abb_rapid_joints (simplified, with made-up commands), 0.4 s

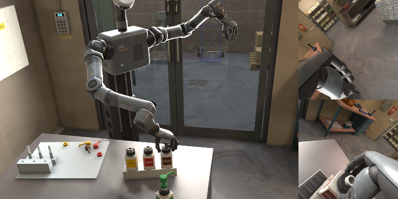R joints 51 37 -44 60 88 -62 -52, 683 -184 1021, 0 0 -100, 39 92 0, 50, tips 17 13 123, 27 80 125, 6 80 124, -13 40 66. L joints -25 81 54 118 74 -91 37, 427 538 1379, 0 0 -100, -90 -44 0, 5, tips 17 -36 124, 24 -57 125, 6 -57 125, -13 -40 67. Torso joints 855. Base. Camera 1709 -929 1906, -76 49 -43, 57 82 -7
T_ROB_R: MoveAbsJ [51.0,37.3,-43.5,60.1,88.1,-61.9,-51.9], v10, fine, tool0;
T_ROB_R: g_MoveTo 49.8;
T_ROB_R: Set_thumb [16.7,13.4,123.3];
T_ROB_R: Set_index [26.5,79.8,124.9];
T_ROB_R: Set_middle [5.6,79.6,124.5];
T_ROB_R: Set_ring [-13.1,40.0,66.4];
T_ROB_L: MoveAbsJ [-25.3,80.6,54.1,118.4,73.9,-90.9,36.7], v10, fine, tool0;
T_ROB_L: g_MoveTo 4.8;
T_ROB_L: Set_thumb [17.1,-36.0,123.6];
T_ROB_L: Set_index [24.4,-57.4,124.9];
T_ROB_L: Set_middle [5.6,-57.3,124.7];
T_ROB_L: Set_ring [-13.1,-40.3,66.7];
Set_torso [855.5];
Set_base [0.0,0.0,0.0];

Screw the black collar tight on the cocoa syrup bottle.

T_ROB_R: MoveAbsJ [55.5,33.2,-42.6,49.5,92.6,-69.1,-66.4], v150, fine, tool0;
T_ROB_R: Set_thumb [16.6,13.5,123.3];
T_ROB_R: Set_index [26.6,80.4,124.9];
T_ROB_R: Set_middle [5.6,79.4,124.4];
T_ROB_R: Set_ring [-13.3,40.1,66.1];
T_ROB_L: MoveAbsJ [-25.3,80.6,54.2,118.4,73.9,-90.9,36.8], v10, fine, tool0;
T_ROB_L: g_MoveTo 4.9;
T_ROB_L: Set_thumb [17.2,-36.0,123.6];
T_ROB_L: Set_index [24.4,-56.9,124.8];
T_ROB_L: Set_middle [5.6,-57.7,124.9];
T_ROB_L: Set_ring [-13.1,-40.6,67.0];
